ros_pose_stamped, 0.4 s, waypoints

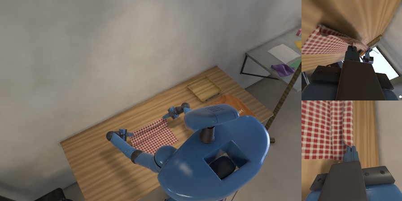R 648 -162 931, 43 64 -64, 77 12 63, 2. L 657 170 930, 6 -76 -64, 61 -48 63, 2. Base. Camera -433 598 2741, 55 -32 -77, -54 -84 -3
right_pose: {position: {x: 0.6479, y: -0.1623, z: 0.9309}, orientation: {x: -0.511, y: -0.748, z: -0.423, w: 0.002}}
right_gripper: {position: 0.0019}
left_pose: {position: {x: 0.6567, y: 0.1698, z: 0.9300}, orientation: {x: 0.854, y: 0.305, z: -0.108, w: 0.408}}
left_gripper: {position: 0.0019}
base: {forward: 0.0000, left: 0.0000, turn_left: 0.000}

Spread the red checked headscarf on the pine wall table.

right_pose: {position: {x: 0.6236, y: -0.1620, z: 0.9302}, orientation: {x: -0.481, y: -0.773, z: -0.413, w: -0.015}}
right_gripper: {position: 0.0044}
left_pose: {position: {x: 0.6400, y: 0.1706, z: 0.9299}, orientation: {x: 0.874, y: 0.250, z: -0.105, w: 0.403}}
left_gripper: {position: 0.0053}
base: {forward: -0.0001, left: 0.0000, turn_left: 0.000}
